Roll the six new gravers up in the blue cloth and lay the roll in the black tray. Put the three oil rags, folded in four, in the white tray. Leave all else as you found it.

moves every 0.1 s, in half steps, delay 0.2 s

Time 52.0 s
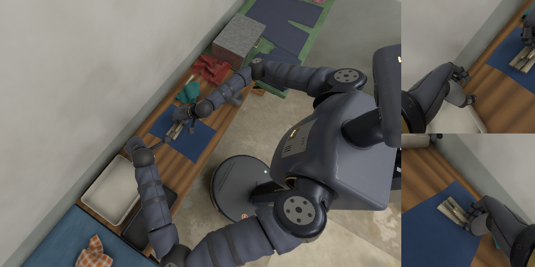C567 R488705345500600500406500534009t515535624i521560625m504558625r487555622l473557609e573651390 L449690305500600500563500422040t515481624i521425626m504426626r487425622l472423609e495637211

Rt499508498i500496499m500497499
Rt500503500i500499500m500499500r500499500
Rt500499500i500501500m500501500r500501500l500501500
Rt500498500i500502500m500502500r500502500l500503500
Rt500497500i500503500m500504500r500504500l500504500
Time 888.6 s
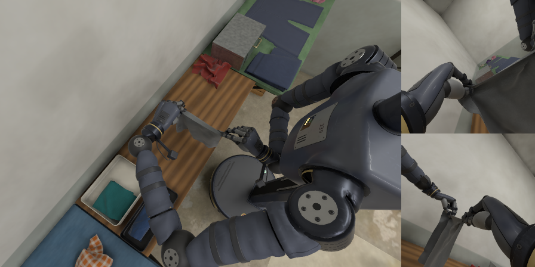C567 R534650309420534549471406518000t514549624i524552626m504544624r490543556l478542551e607670356 L492650333537571561463571440000t514461625i522452625m508449627r489457556l478458551e496630221

R514524492e542510482 L516530491
R512524502e538506492 L512528502
R512524512e532502504 L510524513
R516522522 L514524522
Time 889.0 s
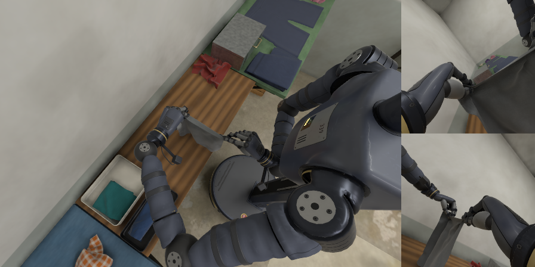C567 R537656307420534549471406518000t514549624i524552626m504544624r490543556l478542551e615672354 L496657332537571561463571440000t514461625i522452625m508449627r489457556l478458551e498632219

R518520527 L516520528
R519518529 L517518530
R519518529 L519516529
R518516527 L519516529
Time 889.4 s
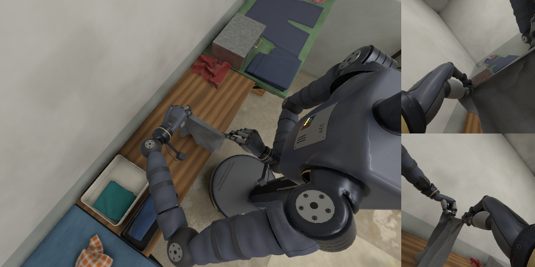C567 R541660313420534549471406518000t514549624i524552626m504544624r490543556l478542551e621671359 L499662337537571561463571440000t514461625i522452625m508449627r489457556l478458551e499636224

R518514527 L516516528
R518514527 L516514528
R516514528e512490528 L514512529
R516514528e510490528 L514512529
